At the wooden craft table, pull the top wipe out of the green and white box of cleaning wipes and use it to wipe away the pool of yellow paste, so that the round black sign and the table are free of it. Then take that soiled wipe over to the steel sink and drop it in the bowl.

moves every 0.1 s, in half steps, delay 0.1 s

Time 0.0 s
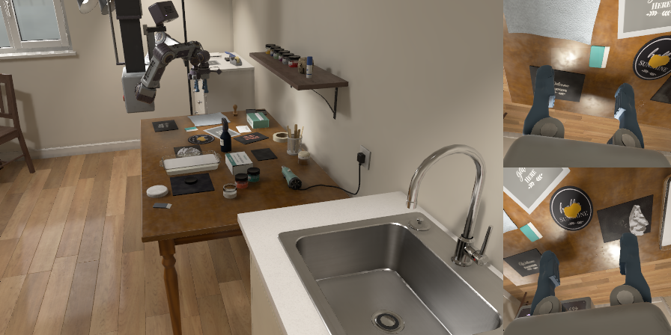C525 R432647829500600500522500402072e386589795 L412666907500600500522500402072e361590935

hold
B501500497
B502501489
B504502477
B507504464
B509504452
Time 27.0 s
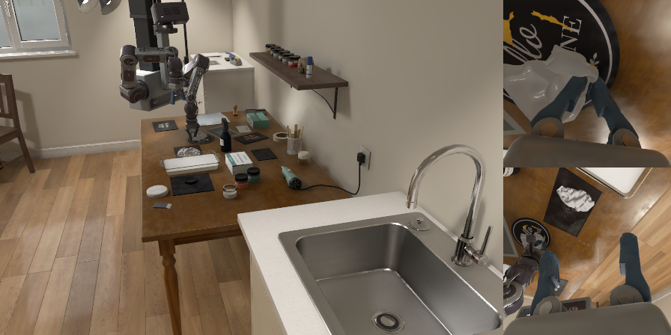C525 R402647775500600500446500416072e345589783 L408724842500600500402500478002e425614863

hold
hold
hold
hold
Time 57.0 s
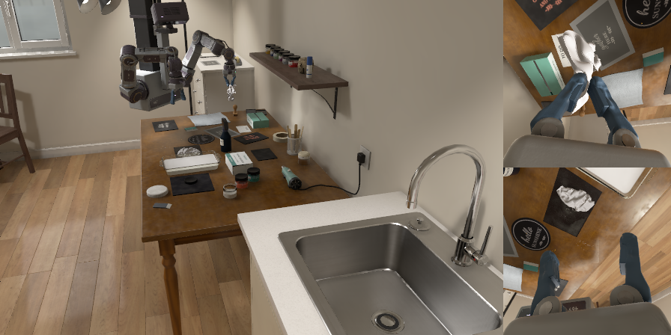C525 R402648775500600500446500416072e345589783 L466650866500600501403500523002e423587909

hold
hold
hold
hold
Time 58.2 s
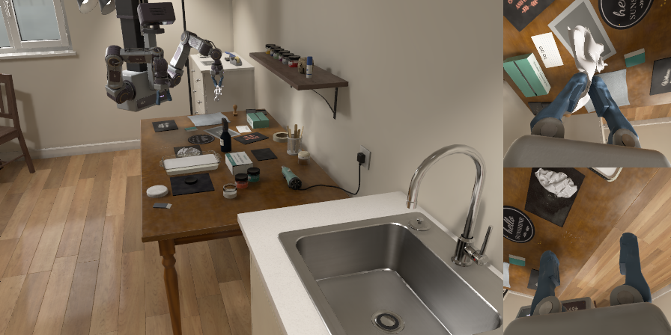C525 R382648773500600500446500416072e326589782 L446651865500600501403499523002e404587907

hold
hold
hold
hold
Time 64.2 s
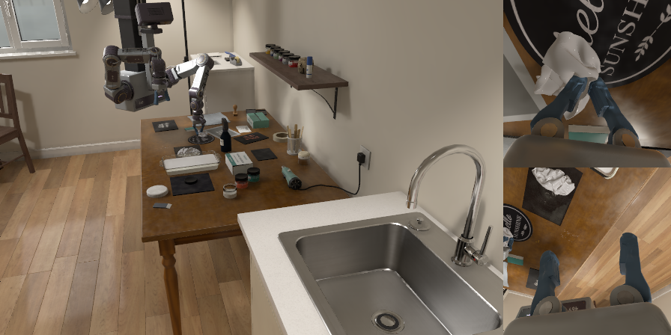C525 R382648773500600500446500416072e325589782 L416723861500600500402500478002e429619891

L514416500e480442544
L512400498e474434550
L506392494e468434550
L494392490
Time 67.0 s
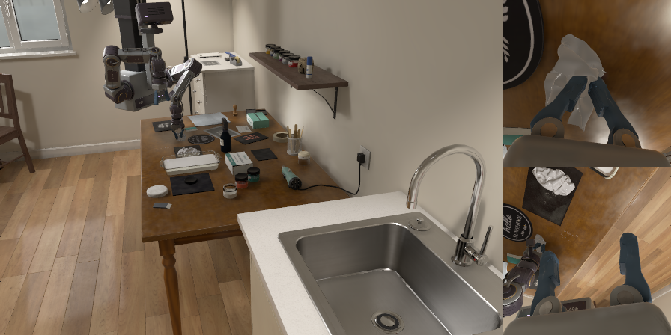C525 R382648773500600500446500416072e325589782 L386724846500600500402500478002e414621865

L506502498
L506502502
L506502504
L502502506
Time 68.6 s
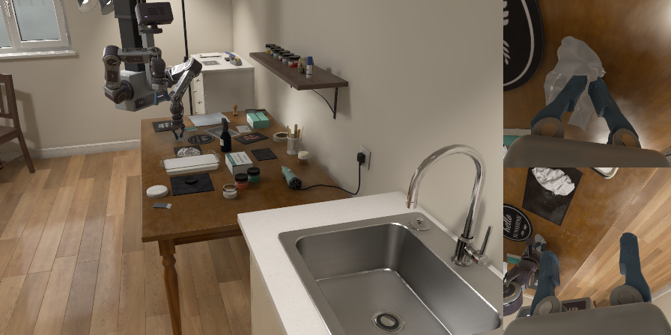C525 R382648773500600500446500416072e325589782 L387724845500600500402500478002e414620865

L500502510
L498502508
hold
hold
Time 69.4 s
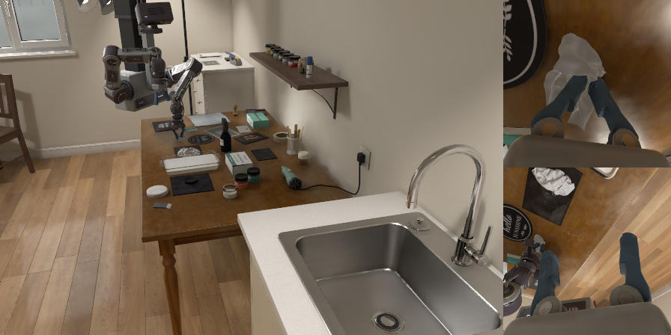C525 R382647773500600500446500416072e325589782 L387724846500600500402500478002e414620866

hold
hold
L504486502
L508466504
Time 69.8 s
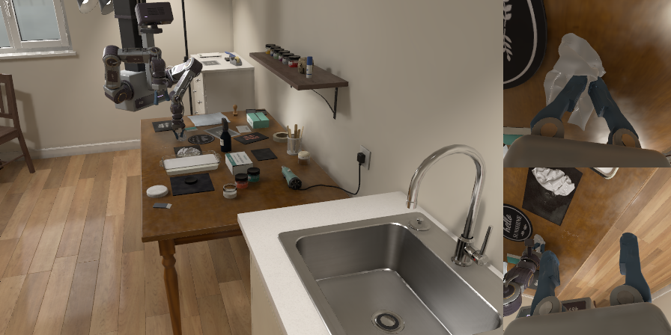C525 R382647773500600500446500416072e325589782 L387724846500600500402500478002e414620866

L518434508502500500500
L524406510
L530388510
L532380512e501414594
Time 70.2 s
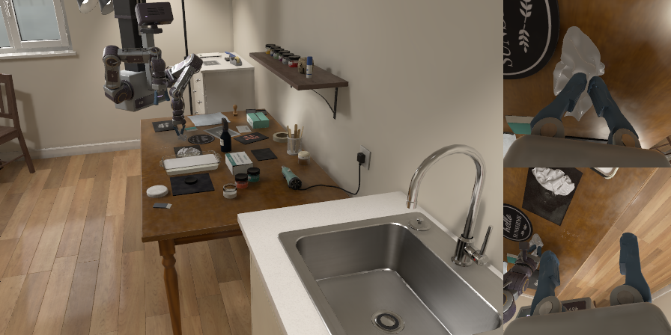C525 R382647773500600500446500416072e325589782 L389717847500600500402500478002e414614870

L536378512
L540378512
L552382513
L562390515
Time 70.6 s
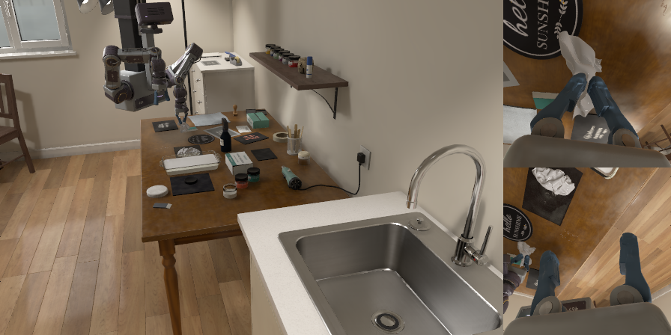C525 R382648773500600500446500416072e325589782 L394699849500600500402500478002e414601885

L576400517502506500500
L588410521502514500500
L598422523502520500500
L606430523500524500500
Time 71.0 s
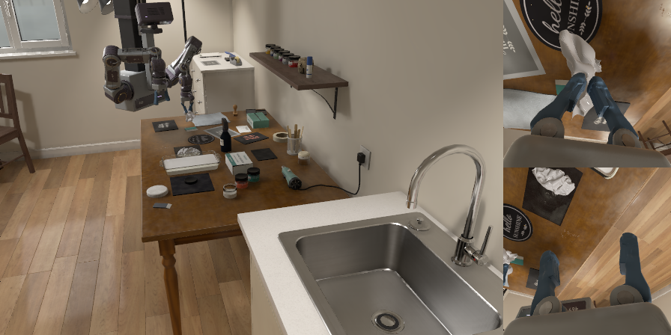C525 R382648773500600500446500416072e325589782 L404683851500600500402500481002e412594900

L612436523500524500500
L614440525500524500500
L616442525500524500500
L616442527500522498500
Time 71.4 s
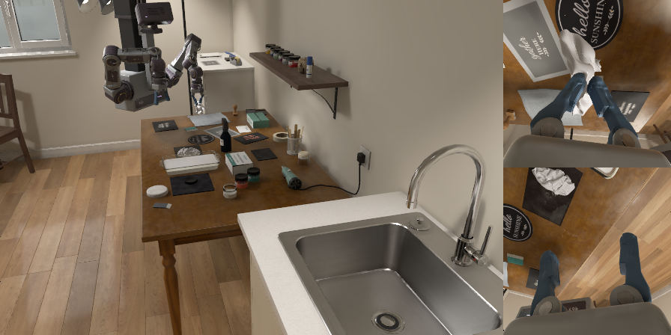C525 R382648773500600500446500416072e325589782 L420673855499600500400499493002e411592908

L616442525500522498500
L616442527500522498500
L616442525500522498500
L616442525500522498500
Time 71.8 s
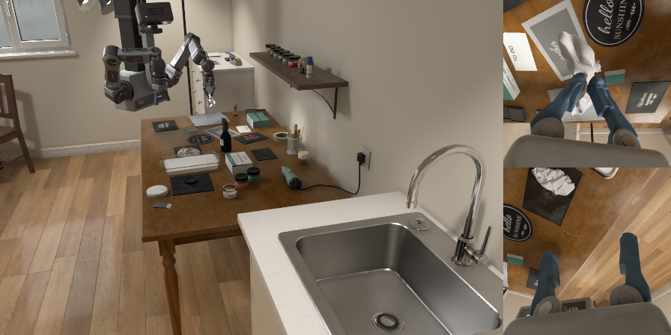C525 R382648773500600500446500416072e325589782 L437664859499600500400499504002e409590908

L618442525500522498500
L614442525500522498500
L600448523502520498500
L580458517502518496500
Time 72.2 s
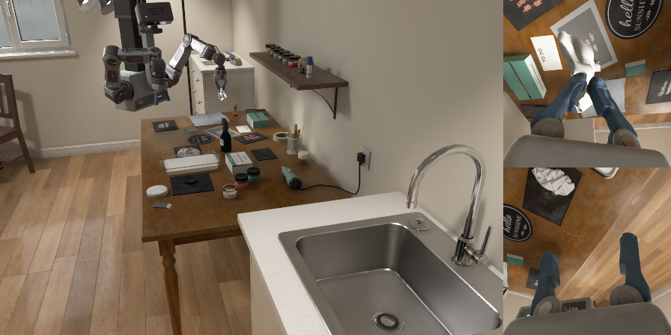C525 R382648773500600500446500416072e325589782 L455656862498600500401498515002e408590902

L552474511
L530486506
hold
hold
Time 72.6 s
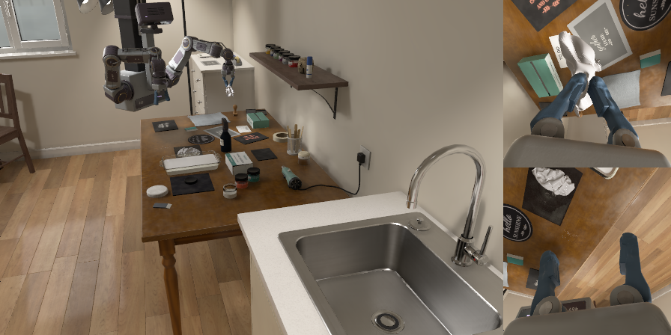C525 R382647773500600500446500416072e325589782 L465651865500600501403500523002e409592895

hold
hold
hold
hold
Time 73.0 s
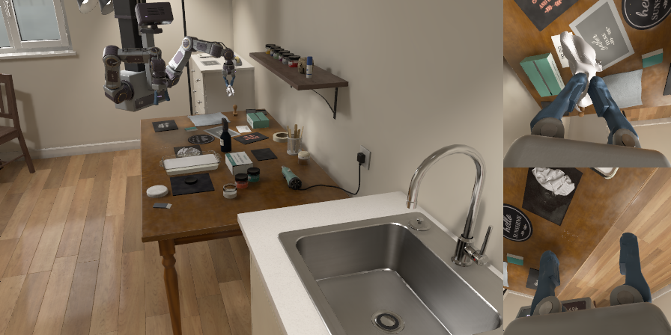C525 R382647773500600500446500416072e325589782 L465651865500600501403500523002e409593895

hold
hold
hold
hold
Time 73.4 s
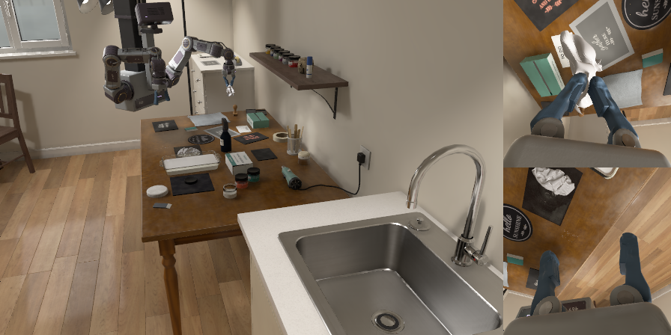C525 R382648773500600500446500416072e325589782 L465650865500600501403500523002e409593895

hold
hold
hold
hold
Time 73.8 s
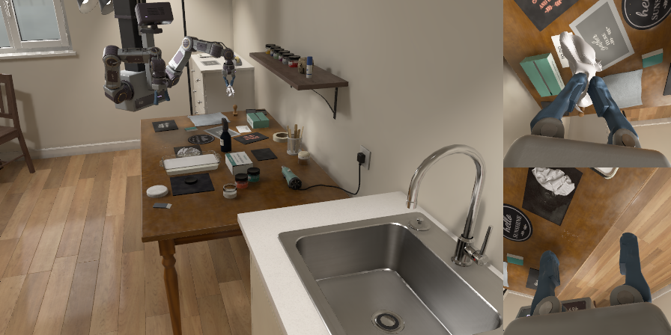C525 R382648773500600500446500416072e325589782 L465650865500600501403500523002e409593895

hold
hold
hold
hold
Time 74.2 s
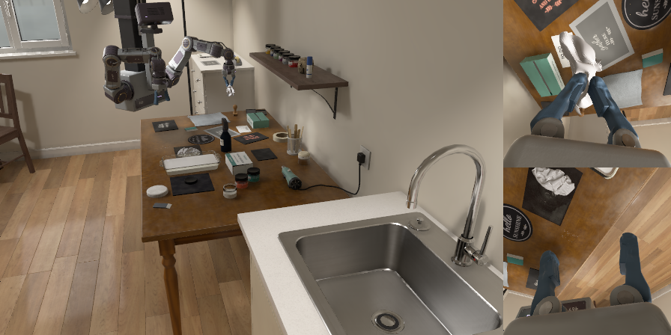C525 R382648773500600500446500416072e325589782 L465650865500600501403500523002e409593895

B501499500
B503497500
B506494500
B509492500
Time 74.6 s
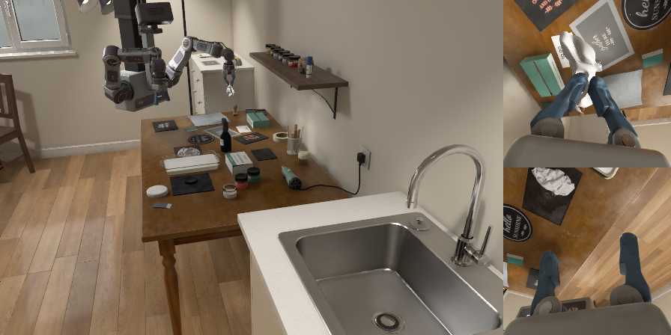C525 R382648773500600500446500416072e325589781 L465651864500600501403500523002e409593894

B512489500
B514487500
B516484500
B518481500
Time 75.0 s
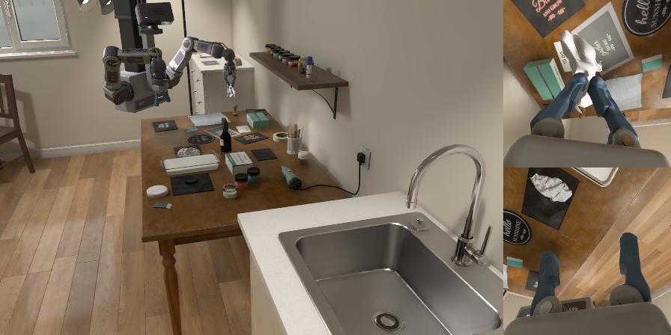C525 R383648767500600500446500416072e327589775 L467650859500600501403500523002e411593888

B521479500
B524477500
B526475501
B529472501
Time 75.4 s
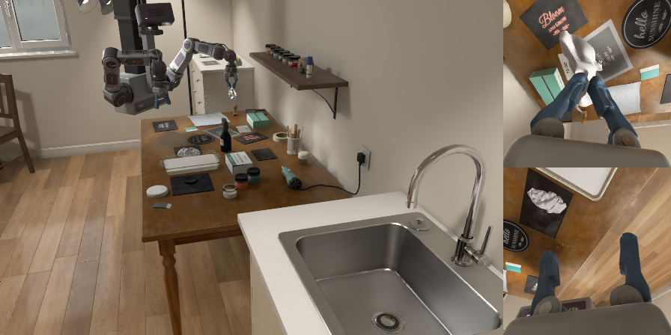C525 R386648756500600500446500416072e329589764 L469651847500600501403500523002e413593877

B531469500
B533467500
B535466500
B537464501
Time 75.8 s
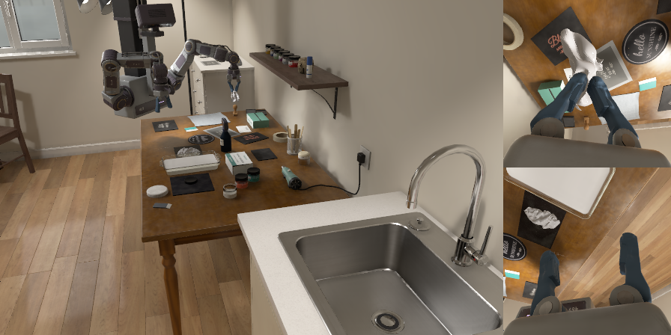C525 R390648739500600500447500415072e333589747 L473650830500600501403500523002e417593860

B539462500
B541459500
B543458500
B545456501
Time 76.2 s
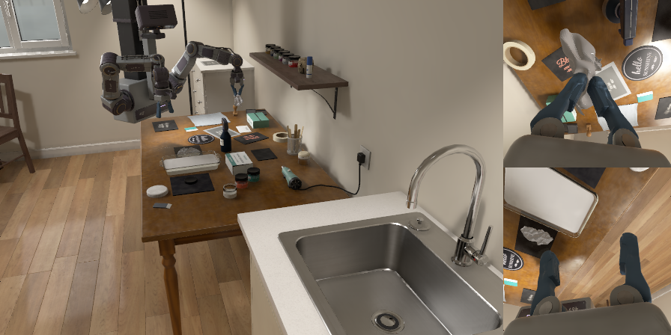C525 R395648717500600500447500415072e338589726 L478651809500600501403500523002e422593839

B546455501
B547453500
B549451500
B551450500
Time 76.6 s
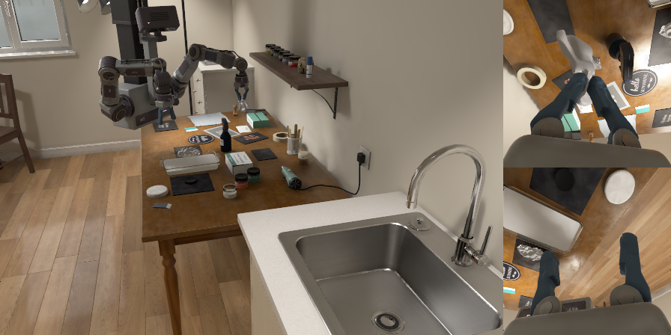C525 R401648692500600500447500415072e345589700 L485651784500600501403500523002e428593813

B552449501
B553448501
B554447501
B555446500
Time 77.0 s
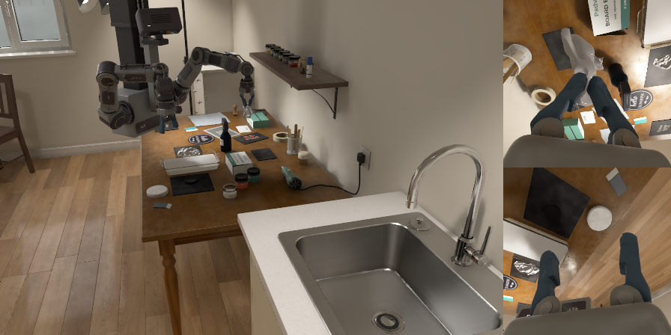C525 R408648663500600500447500415072e352589671 L491650755500600501403500522002e435592785

B556445500
B557444500
B557444501
B557443501
